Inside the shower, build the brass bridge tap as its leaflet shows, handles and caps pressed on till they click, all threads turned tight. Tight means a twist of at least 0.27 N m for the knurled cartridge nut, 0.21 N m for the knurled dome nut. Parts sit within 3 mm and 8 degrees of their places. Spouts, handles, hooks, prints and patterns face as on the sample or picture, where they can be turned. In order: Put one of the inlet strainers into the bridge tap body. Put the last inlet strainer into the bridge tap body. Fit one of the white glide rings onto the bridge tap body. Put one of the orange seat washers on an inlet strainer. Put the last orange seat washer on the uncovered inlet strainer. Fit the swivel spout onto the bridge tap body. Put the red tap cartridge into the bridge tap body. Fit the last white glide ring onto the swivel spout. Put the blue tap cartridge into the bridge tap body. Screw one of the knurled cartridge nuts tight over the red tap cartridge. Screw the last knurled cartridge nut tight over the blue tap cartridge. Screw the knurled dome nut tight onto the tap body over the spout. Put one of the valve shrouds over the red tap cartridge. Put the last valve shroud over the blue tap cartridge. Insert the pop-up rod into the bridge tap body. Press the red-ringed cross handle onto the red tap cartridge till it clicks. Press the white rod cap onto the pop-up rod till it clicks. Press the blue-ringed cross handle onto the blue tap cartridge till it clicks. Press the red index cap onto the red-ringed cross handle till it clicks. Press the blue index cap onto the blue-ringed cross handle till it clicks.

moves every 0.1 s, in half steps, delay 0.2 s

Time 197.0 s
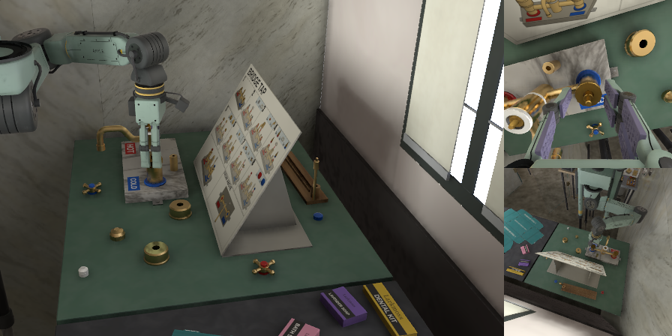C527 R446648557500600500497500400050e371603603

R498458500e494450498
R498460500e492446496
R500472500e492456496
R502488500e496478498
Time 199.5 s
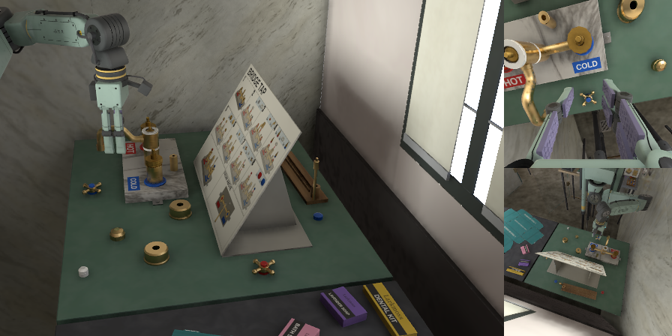C527 R427638552500600500503500400044e352590600

R514522417500430500500e576452493
R512524412500426500500e587454490
R512526410498426500500e591454482
R512528412498428500500e595456476
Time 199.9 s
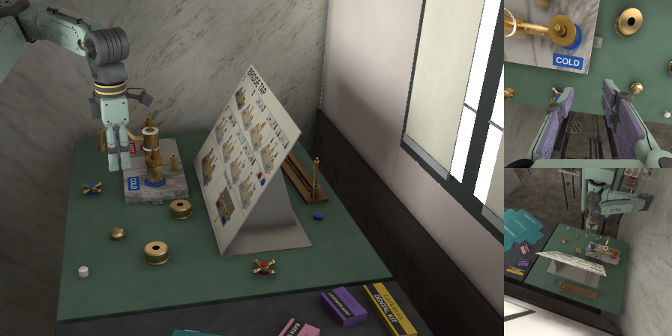C527 R430642537500600501543501410044e365582599

R512532414498426500500e605484477
R511534420500428498500e605510479
R509538426498434498500e597510472
R506534448498448500500
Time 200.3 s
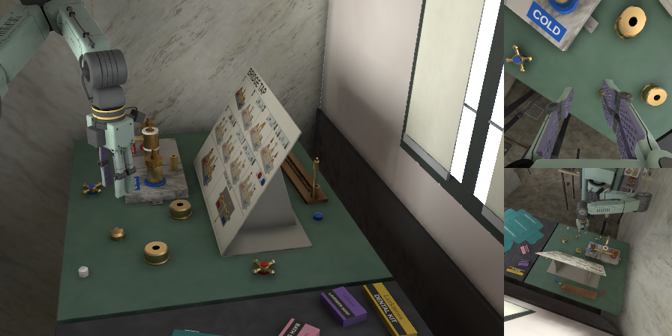C527 R432648519499600501583501444044e385574595

R503530470498464500500
R503526488498482498500
R500524496500494498500
hold
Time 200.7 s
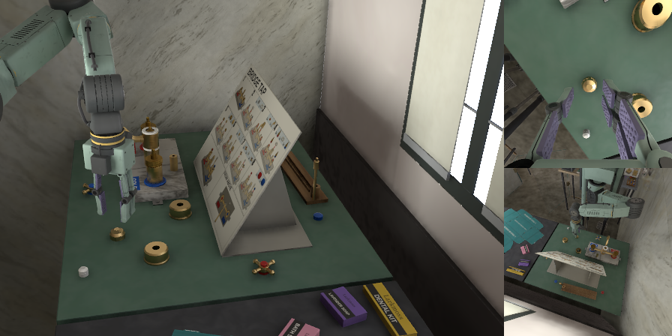C527 R434655508499600500598501479044e401575590

R500504500500500500500
hold
hold
hold
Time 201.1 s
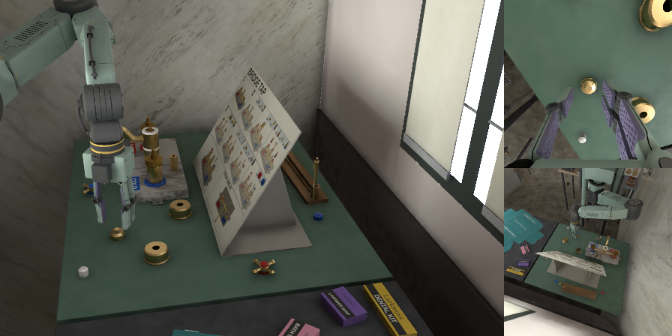C527 R434658507500600501598500482044e403576589

hold
R502498500
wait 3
R500506500500476500500
R500510500500452500500e502492496
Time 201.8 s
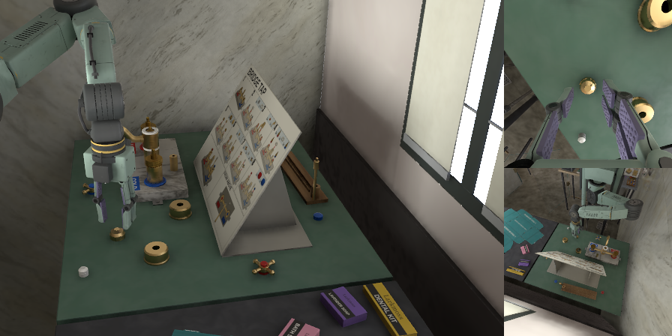C527 R434658507500600500598500482044e403576590

R498514500500438500500e502488494
R498516500500438500500e504492494
R498522498500450500500e510504496
R500526500500470500500e510508498
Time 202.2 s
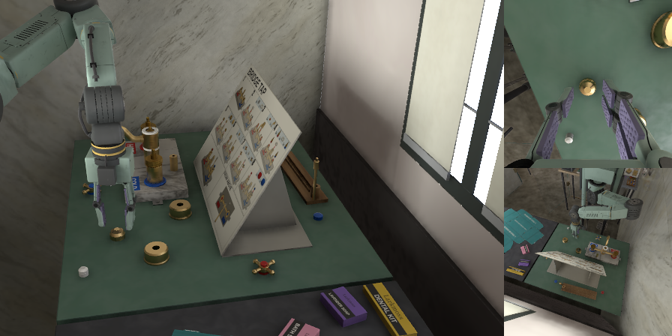C527 R434660507500600501600500509044e403575589

R500528500e510510498
R500522500498498500478
R500514500
R500504500500500500500
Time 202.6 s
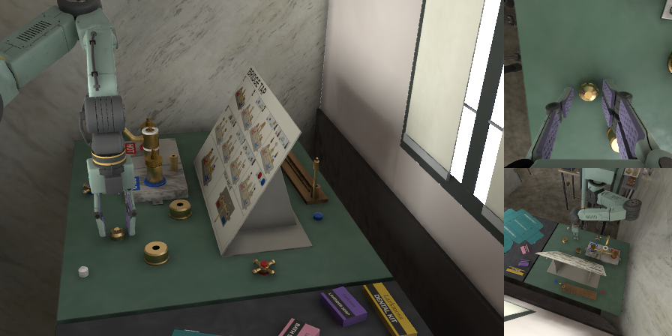C527 R434665507500600501594500533044e405576588

R500500500
hold
hold
hold
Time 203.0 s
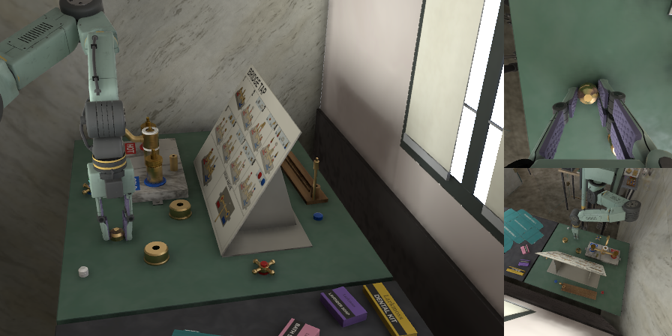C527 R434667507500600500594500533030e406577588

hold
hold
hold
R500492500
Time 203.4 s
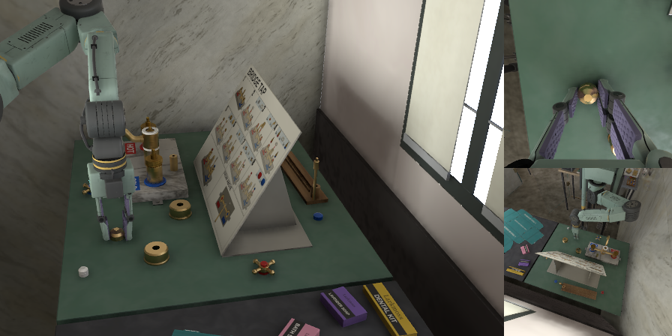C527 R434667507500600500594500533030e406577588

R500482502500494500500
R501472512500474500500
R501466524500452500500e463510520
R500464536500434500500e447512528
